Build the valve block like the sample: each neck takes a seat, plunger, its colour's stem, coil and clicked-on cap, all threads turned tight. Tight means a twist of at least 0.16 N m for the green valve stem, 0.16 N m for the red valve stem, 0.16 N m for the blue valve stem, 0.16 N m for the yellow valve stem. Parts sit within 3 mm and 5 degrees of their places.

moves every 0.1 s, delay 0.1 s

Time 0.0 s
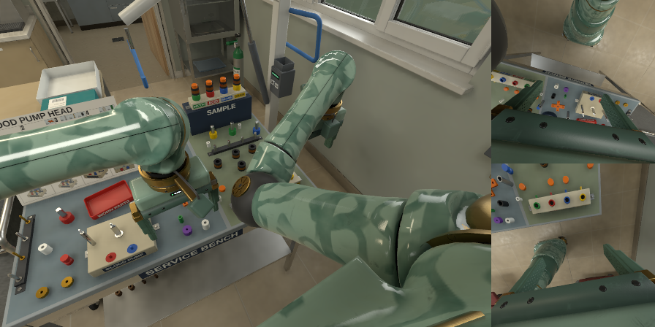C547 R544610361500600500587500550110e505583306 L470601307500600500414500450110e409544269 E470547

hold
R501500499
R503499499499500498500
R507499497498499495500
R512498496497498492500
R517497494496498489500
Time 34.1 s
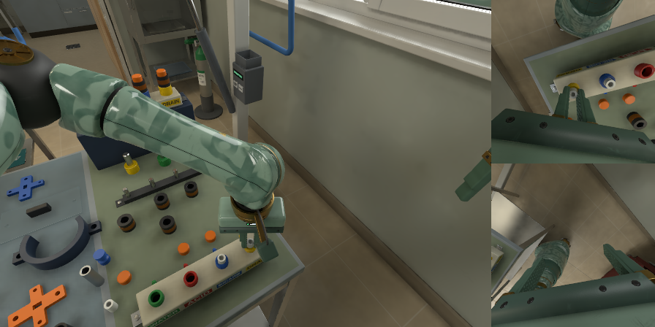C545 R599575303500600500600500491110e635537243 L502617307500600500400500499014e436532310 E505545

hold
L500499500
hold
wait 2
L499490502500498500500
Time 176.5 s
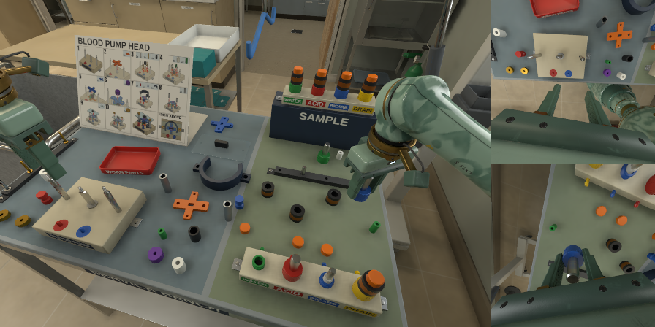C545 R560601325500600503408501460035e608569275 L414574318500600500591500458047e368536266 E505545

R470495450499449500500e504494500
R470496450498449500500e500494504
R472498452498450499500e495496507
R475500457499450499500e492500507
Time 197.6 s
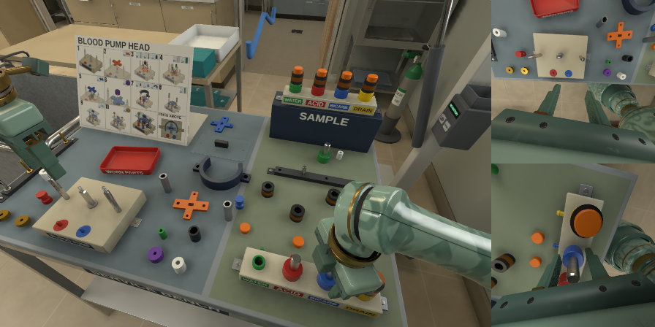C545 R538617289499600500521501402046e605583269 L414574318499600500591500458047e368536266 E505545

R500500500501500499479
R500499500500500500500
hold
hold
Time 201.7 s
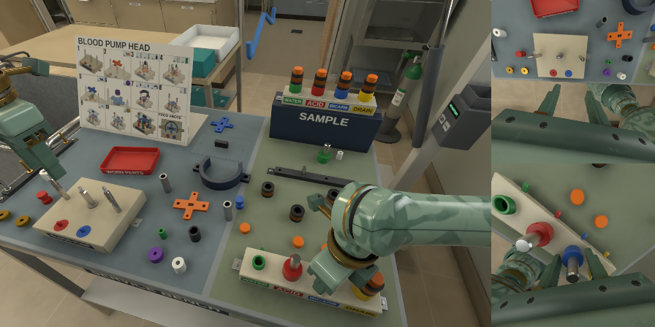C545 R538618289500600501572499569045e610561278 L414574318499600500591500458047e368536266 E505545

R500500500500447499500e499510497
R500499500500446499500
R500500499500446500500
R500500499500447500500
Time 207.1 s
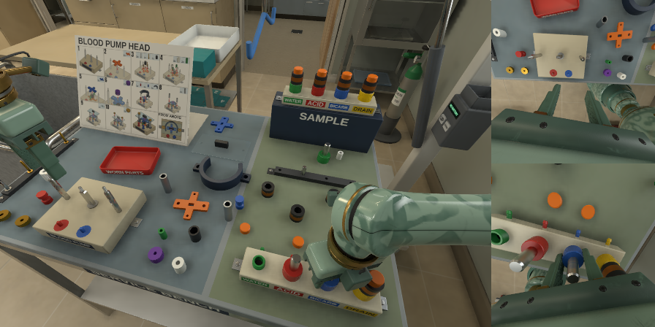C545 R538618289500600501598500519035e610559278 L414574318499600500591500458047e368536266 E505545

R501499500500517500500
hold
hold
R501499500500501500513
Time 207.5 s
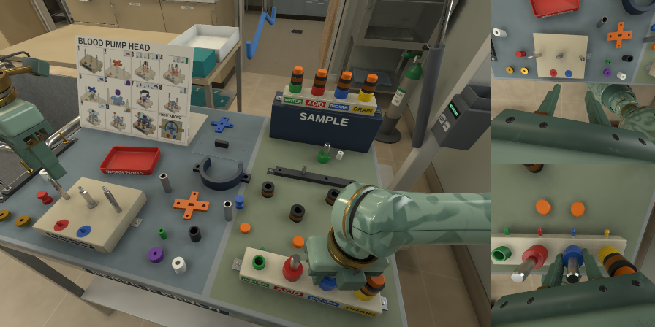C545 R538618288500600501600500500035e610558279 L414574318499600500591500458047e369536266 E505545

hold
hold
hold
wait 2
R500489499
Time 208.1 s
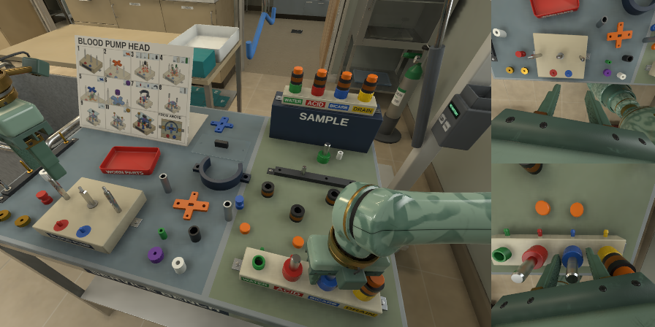C545 R538618289500600501600500499048e610558279 L414574318499600500591500458047e368536266 E505545

R500476500500501500500
R500463501500503500500
R501458504500504500500
R507470520500505500500e503480500
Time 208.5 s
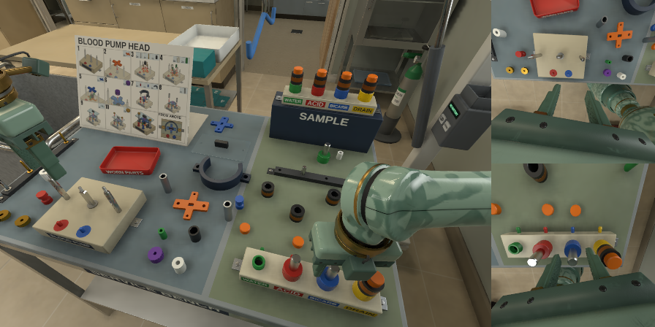C545 R538607289499600501600501496048e610551280 L414574318499600500591500458047e368536266 E505545

R513487537500505500500e506495496
R516501546500505500500e503505497
R517508547500505500500
R517511546500504499500
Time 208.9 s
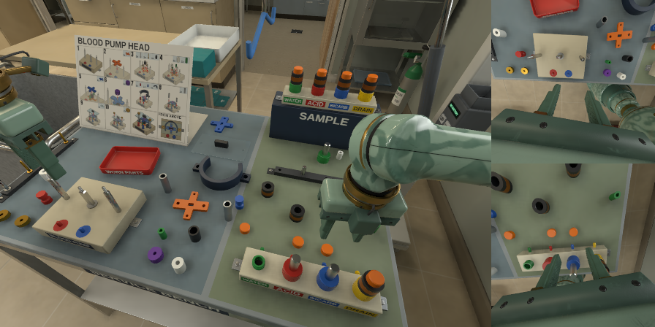C545 R544602304499600501599501489048e612546279 L414574318499600500591500458047e368536266 E505545

R517512547500504499500
R516513548501505500500
R516514547501505500500
R516515545501505500500
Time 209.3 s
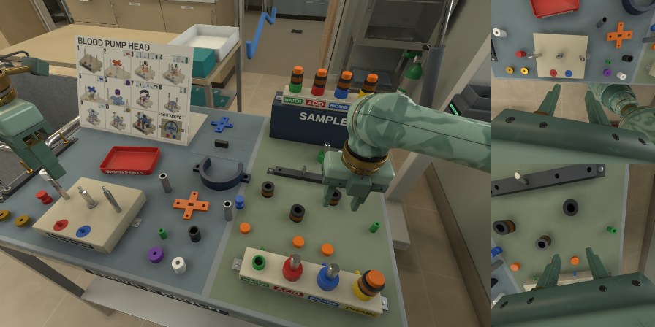C545 R551607325500600500598500482048e609550281 L414574318499600500591500458047e368536266 E505545

R515516542501505500500
R512519532501504499500
R508521521
R503518509502501500500
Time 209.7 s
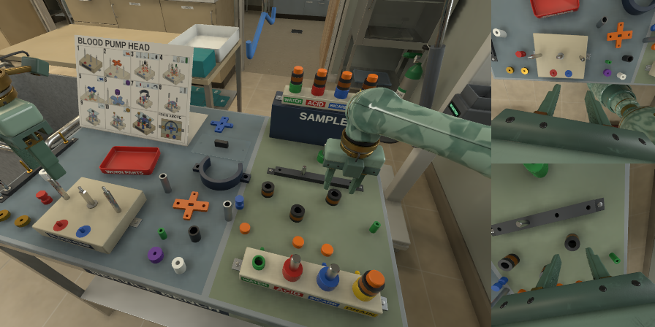C545 R557614340500600500597500476048e603554285 L414574318499600500591500458047e368536266 E505545

R501513503
R500507500
hold
hold
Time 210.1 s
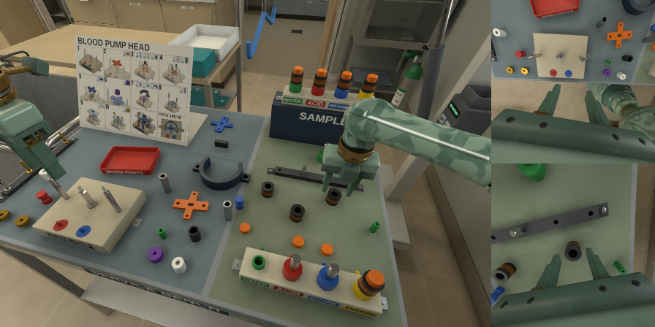C545 R557619342500600501597501475048e602557285 L414574318499600500591500458047e368536266 E505545

hold
hold
R500508499
R499516499
R499516499
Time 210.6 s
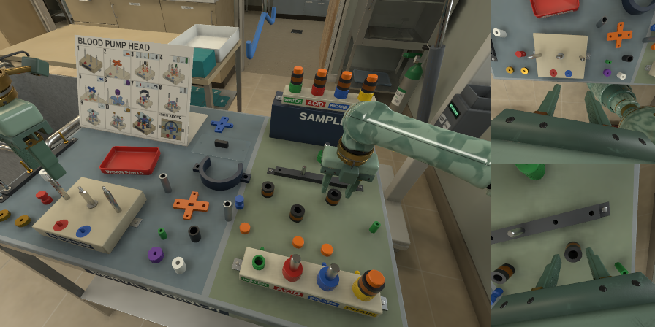C545 R557621342500600501597501475048e602558285 L414574318499600500591500458047e368536266 E505545

R500511499
R500506499
hold
hold
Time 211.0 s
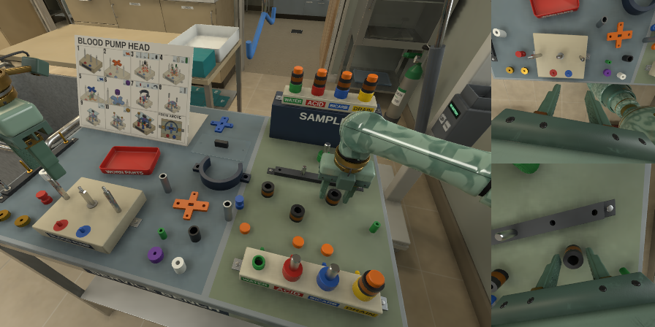C545 R557626342500600501597501475048e601561285 L414574318499600500591500458047e368536266 E505545

R500499500500500500474
hold
hold
hold
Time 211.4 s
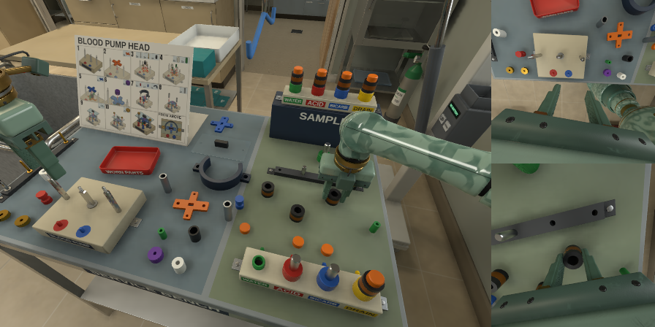C545 R557626342500600501597501475033e601561285 L414574318499600500591500458047e368536266 E505545

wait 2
R500487499
R499474497
R496462490499497500500
R494458481499493500500
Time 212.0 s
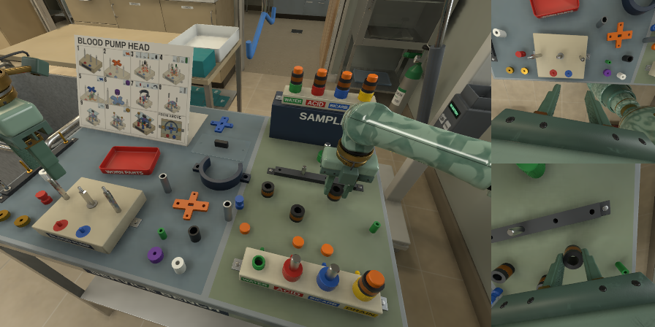C545 R556619341500600501597501476033e602558285 L414574318499600500591500458047e368536266 E505545

R490460470500490500500
R487469460500489500500
R484478453499489500500e513490491
R483484450498489500500
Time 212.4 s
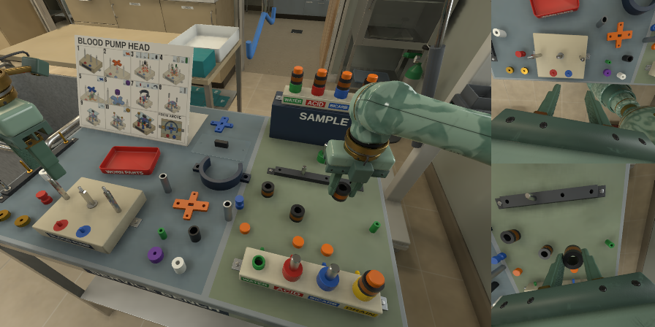C545 R552603327500600502599501490033e608549282 L414574318499600500591500458047e368536266 E505545

R483488449499489500500
R483489449499489500500
R483490449499489500500
R483492451499489500500
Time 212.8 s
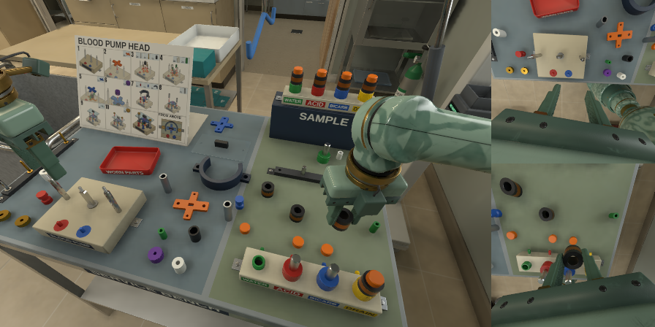C545 R544598306500600502600500506033e612546279 L414574318499600500591500458047e368536266 E505545

R485496457499489500500
R488499464499488500500e496502504
R493504478499489500500
R497508490499490500500
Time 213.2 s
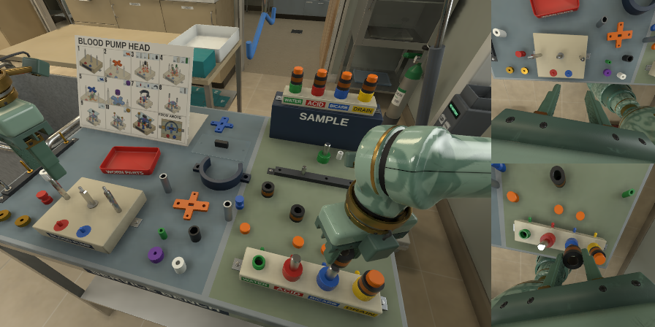C545 R539597290500600501597500523033e611544281 L414574318499600500591500458047e368536266 E505545

R499506497499493500500
hold
hold
hold
hold
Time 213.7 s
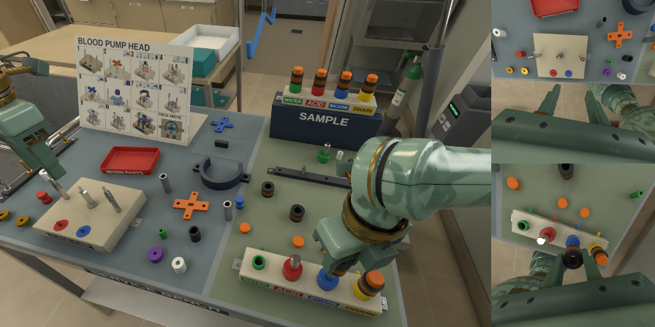C545 R538599288500600500595500530033e610547281 L414574318499600500591500458047e368536266 E505545

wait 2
R500501499
R500503499
R500508499
R499512500
R499516500
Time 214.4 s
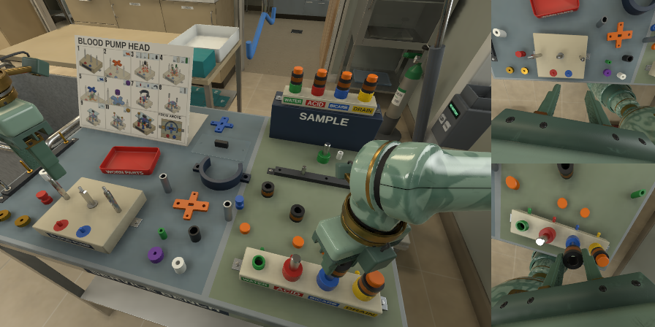C545 R538601288500600500595500530033e610548281 L414574318499600500591500458047e368536266 E505545

R500517499
R500515499
R500511499
R500507500
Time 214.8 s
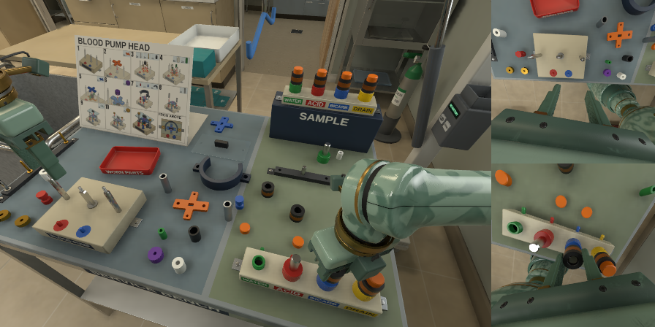C545 R538608288500600500595500530033e610553280 L414574318499600500591500458047e368536266 E505545

R500505500
hold
hold
hold
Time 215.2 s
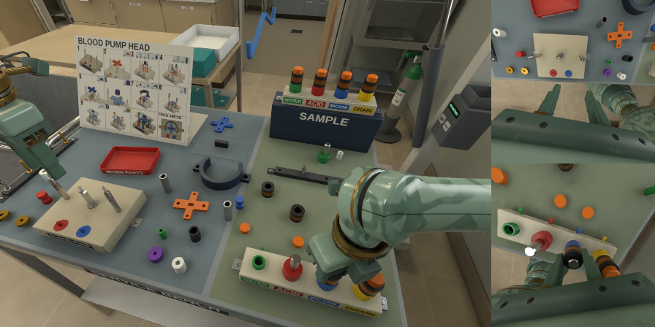C545 R538611288500600500595500530033e610555280 L414574318499600500591500458047e368536266 E505545

R500500499500500500512
hold
hold
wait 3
R501488500500506500500
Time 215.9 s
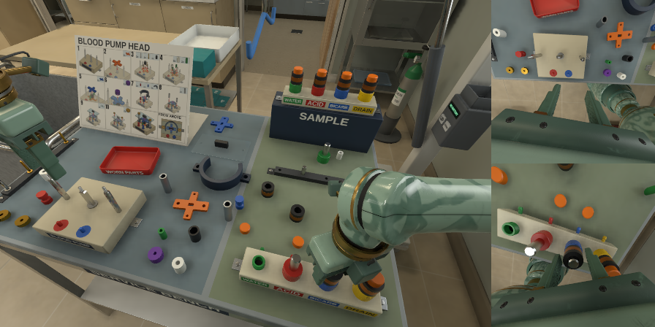C545 R538611288500600500595500530045e610555280 L414574318499600500591500458047e368536266 E505545

R500477502500511500500
R497476514500513500500e496482507
R495482528500514500503e493488508
R493494540500514500500e489496510
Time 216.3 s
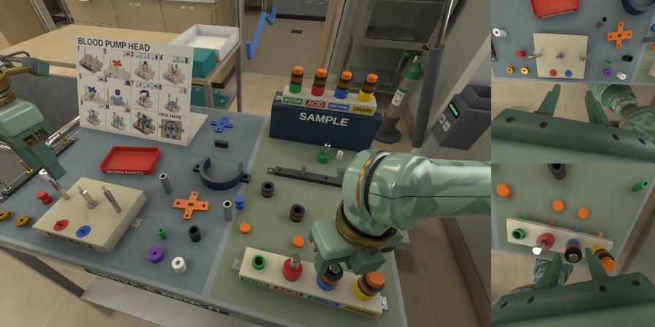C545 R538604291500600500598500518045e609549281 L414574318499600500591500458047e368536266 E505545

R492507546500513500500e485505511
R492514548501513501500
R492516548501513501500
R492518546501514500500
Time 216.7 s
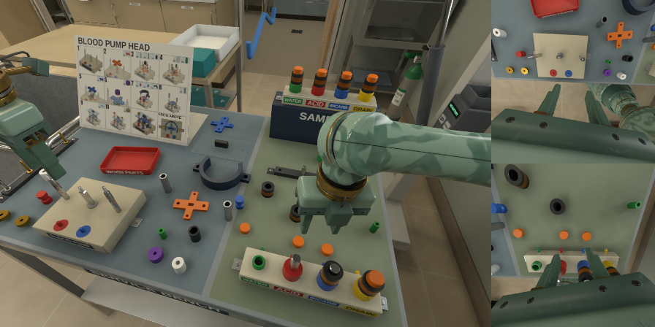C545 R535605309499600500600501497048e603550286 L414574318499600500591500458047e368536266 E505545

R493520543501513500500
R495522533501511500500
R496522520501508500500
R498518509
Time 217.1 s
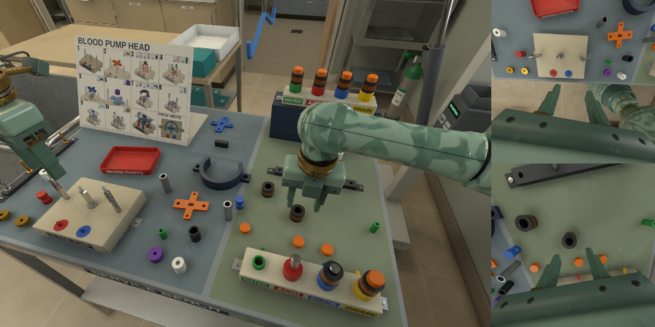C545 R532613327499600500598501478048e594554290 L414574318499600500591500458047e369536266 E505545

R500514503
R500507500
hold
hold
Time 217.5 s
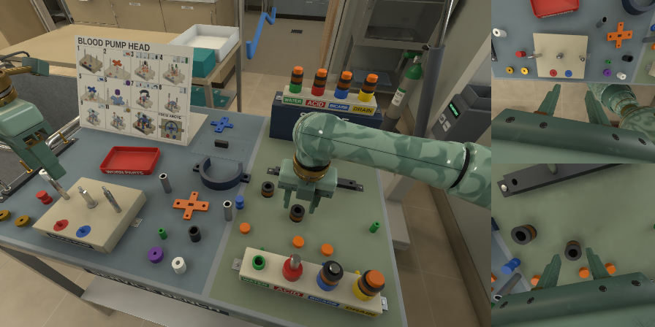C545 R531619330499600500597501475048e592558290 L414574318499600500591500458047e368536266 E505545

hold
hold
R500508500
R500516500
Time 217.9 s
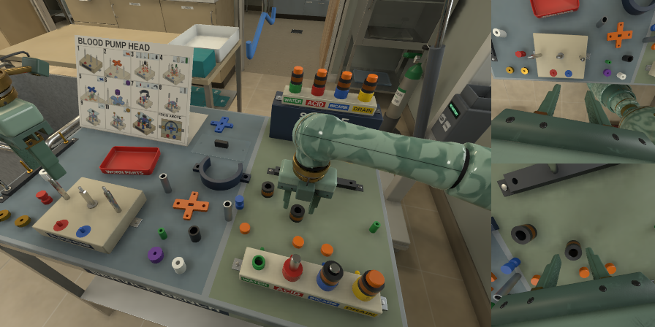C545 R531619330499600501597501475048e592558290 L414574318499600500591500458047e368536266 E505545

R500516499
R500511499
R500505500
hold
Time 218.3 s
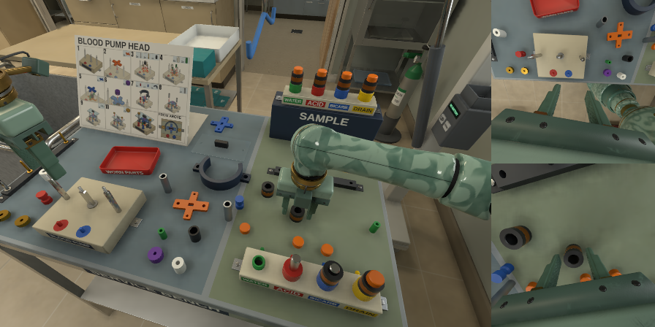C545 R531625330499600500597501475048e591562290 L414574318499600500591500458047e368536266 E505545

hold
R501500499500500500473
hold
hold
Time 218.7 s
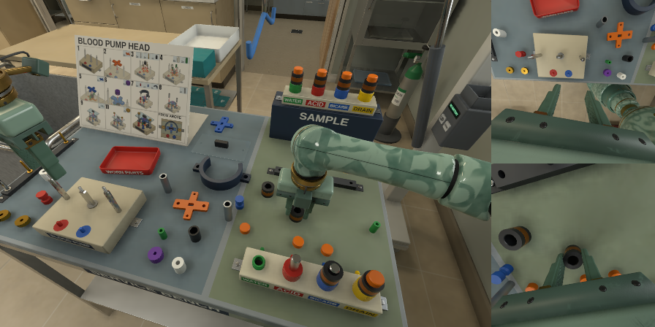C545 R531626330499600501597501475031e591562290 L414574318499600500591500458047e368536266 E505545

hold
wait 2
R500486499
R499472497500499500500e505487502
R497459487500494500500
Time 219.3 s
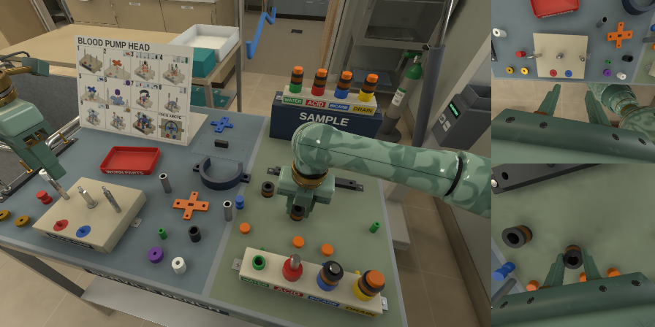C545 R531622329499600501597501475031e592561290 L414574318499600500591500458047e368536266 E505545

R494455475500489500500
R491459464500485500500
R489467455499483500500
R488475450499482500500
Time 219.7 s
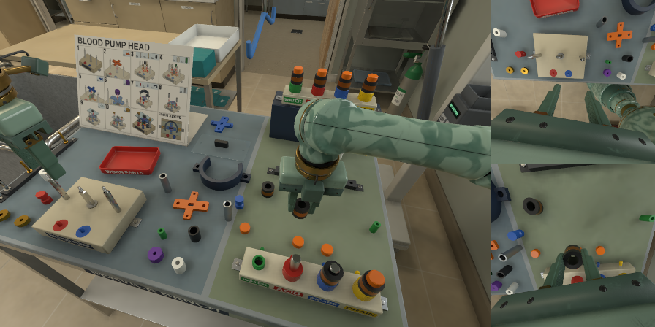C545 R528605318499600502600501493031e595551290 L414574318499600500591500458047e368536266 E505545

R488480448499482500500e500488501
R489486453499482500500
R490492460499482500500
R493500474499482500500
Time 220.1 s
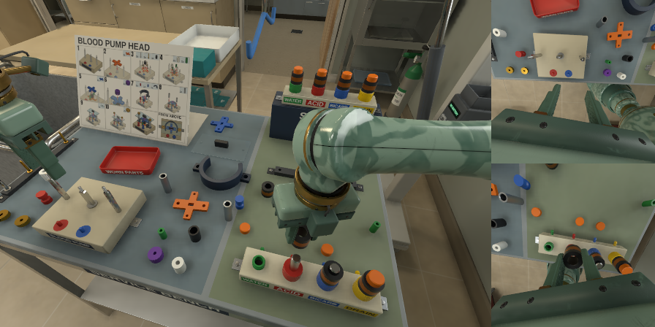C545 R524597298499600501598501519031e596545290 L414574318499600500591500458047e368536266 E505545

R497506488499483500500
R499506496500489500500
hold
hold
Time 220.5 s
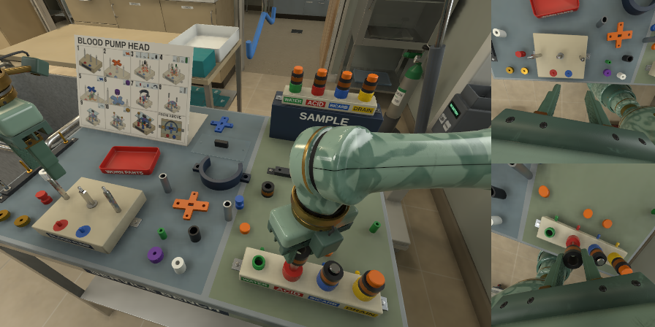C545 R522599293499600501593501538031e595547291 L414574318499600500591500458047e368536266 E505545

R500499499
hold
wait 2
R500501500
R500503499
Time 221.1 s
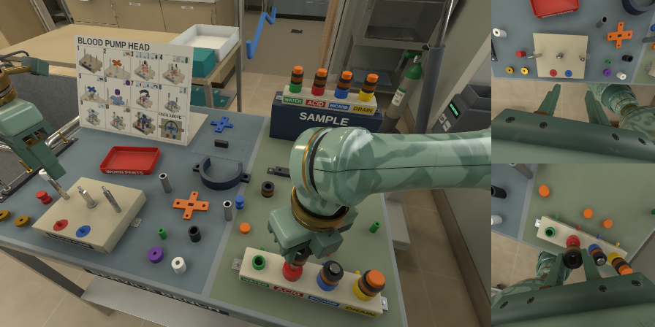C545 R522599293499600501593501538031e595547291 L414574318499600500591500458047e368536266 E505545

R500507499
R500512499e500514498
R500516499
R500517500
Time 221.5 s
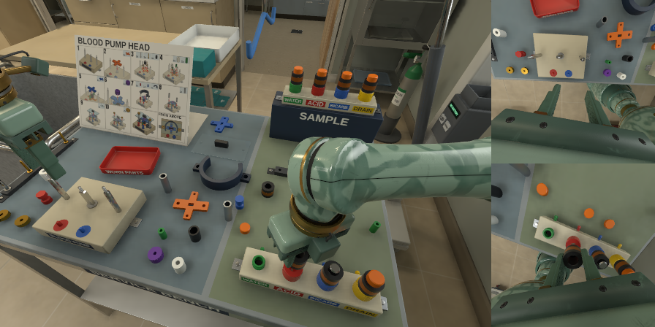C545 R522603292499600501593501538031e595550291 L414574318499600500591500458047e368536266 E505545

R500515500
R500511499
R500507499
R500505499
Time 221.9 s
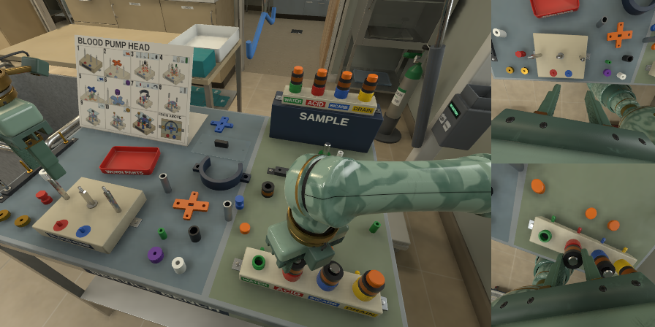C545 R522609292499600501593501538031e595556289 L414574318499600500591500458047e368536266 E505545

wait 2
R500499500
hold
R500500500500500500514
hold
